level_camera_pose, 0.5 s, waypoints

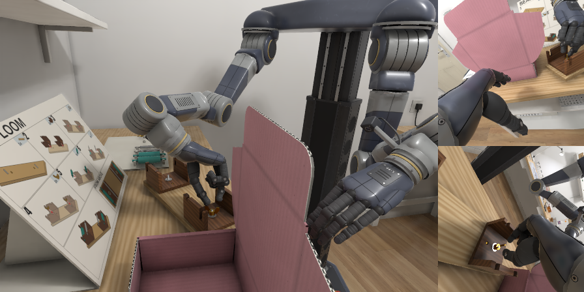R -4 315 522, 23 92 -31, 87 -6 48, 6, tips 15 31 124, 16 62 125, 6 43 74, -10 40 66, -22 39 59. L 210 284 395, -35 93 10, 82 25 52, 96, tips 15 12 123, 21 -106 124, 4 -106 125, -13 -107 122, -28 -104 102. Base. Camera 391, 1 34 94, 100 -3 0
R499579381523592469587494548006t500500500i500500500m500500500r500500500l500500500 L553571349465593510582525552096t500500500i500500500m500500500r500500500l500500500 B500500500

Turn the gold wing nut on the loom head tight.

R499583380521593469595489530006t501500500r500500499 L552571349465593510582525552096
